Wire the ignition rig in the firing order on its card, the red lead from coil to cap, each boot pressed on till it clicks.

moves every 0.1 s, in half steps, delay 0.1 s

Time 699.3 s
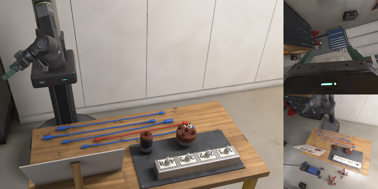C537 R343690543418555483511486402110e377589610

hold
B501502500
B503508500
B506517500
R504500501 B509526500
B512534500
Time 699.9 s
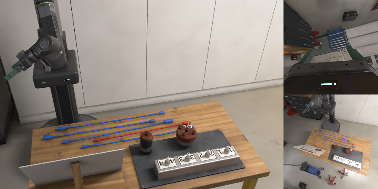C537 R350690542418555483511486402110e384590610

B515541500
B517547500
B519553500
B520558500
B522562500
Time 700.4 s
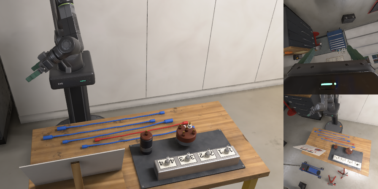C537 R378690539418555483511486402110e412590606

R501498502 B523564500
B524566500
B524566499
B523566499
B523564500
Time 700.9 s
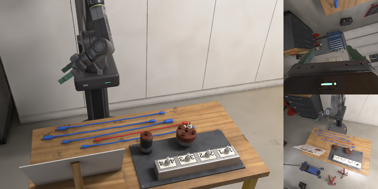C537 R415690535418555483511486402110e449589602

B522562500
B520558500
B518552500
B517546500
B515540500
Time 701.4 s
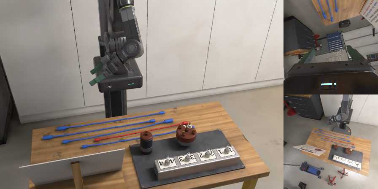C537 R444690532418555483511486402110e476589599

B512533500
B508525500
B505517500
B503508500
hold
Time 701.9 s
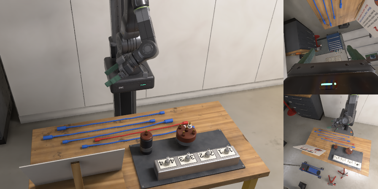C537 R459690530418555483511486402110e493589598

hold
hold
hold
R510498499494502496500
R520496496486506488497
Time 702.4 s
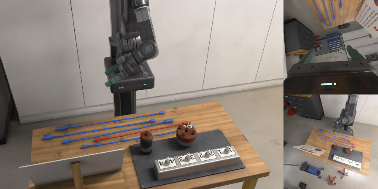C537 R459690530418555483511486402110e493589597

R537494490474512477500
R552492485465518469493
R564488483461522464500
R568486484460522462496
R570484483462522460500
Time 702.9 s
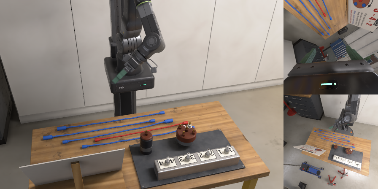C537 R474688526433570475486455412099e493587606

R571482485466522459496
R573478487469522457500
R575476490471522457497
R575474492473522456500
R575472492473522456496
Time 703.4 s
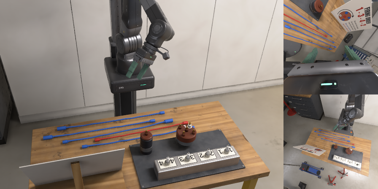C537 R492683523454582465453444432092e491586613

R576468494477522455500
R579464497481520454497
R578462500483520455500
R577460504485520454496
R578456506487520454500
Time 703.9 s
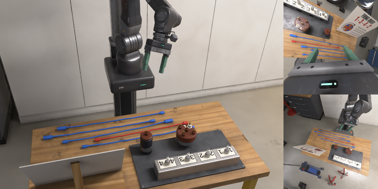C537 R515673522484588454418463457081e486584623

R576452507489520453496
R575450509491518452500
R574448514493518452497
R571446517497516453500
R564446517498514456496
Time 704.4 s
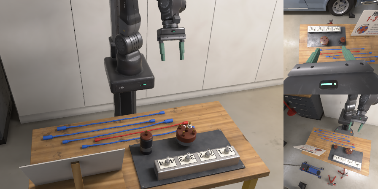C537 R534660524510585448404496474074e481584628

R547458514500510468500
R528474510501506479500
R514488504501504489500
hold
hold
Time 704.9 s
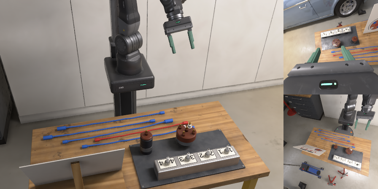C537 R543652527525581447403517481070e478584632

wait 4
R498500501
hold
hold
R498502501
R498508501e500508500
R500516500e500518500
R500524500e500528500
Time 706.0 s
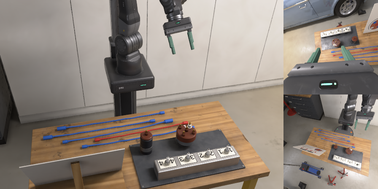C537 R543654527525581447403517481070e478585632

R500532500e500536500
R498540501e500542500
R498548501e500544500
R500556500e501542497
R500550500e501542497
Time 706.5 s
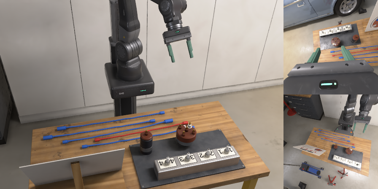C537 R543667527525581447403517481070e478597632

R500542500e500542500
R498538501e498542501
R498540501e500542500
R500542500e500542500
R500540500e500542500
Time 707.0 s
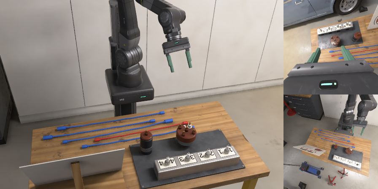C537 R543677527525581447403517481070e478606632

R500540500e500542500
R498540501e500542500
R498542501e500542500
R500540500e500542500
R500542500e500542500
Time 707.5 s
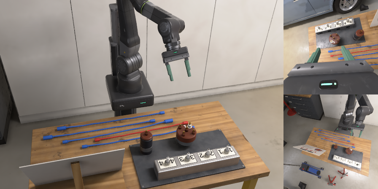C537 R543688527525581447403517481070e478617632

R500540500e500542500
R497542499e500542500
R498542501e500542500
R500542500e500542500
R500540500e500542500
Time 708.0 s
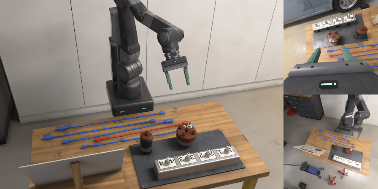C537 R543701527525581447403517481070e478631632

R500540500e500542500
R498540501e498542501
R498542501e500542500
R500540500e500542500
R500542500e500542500
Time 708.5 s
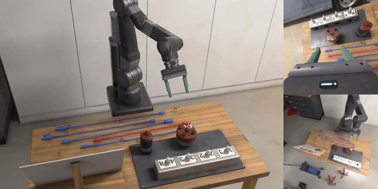C537 R543711527525581447403517481070e478640632

R500542500e500542500
R498536501e499542503
R500526500e497540503
R500516500e499526503
R500508500e498510501
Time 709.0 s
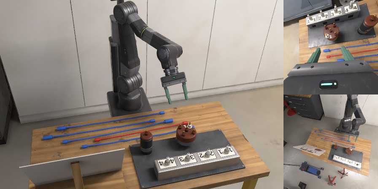C537 R543720527525581447403517481070e478651632

hold
R498502501
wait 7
R500502500499500498493
R504510501504504494500
R509518503511510488486
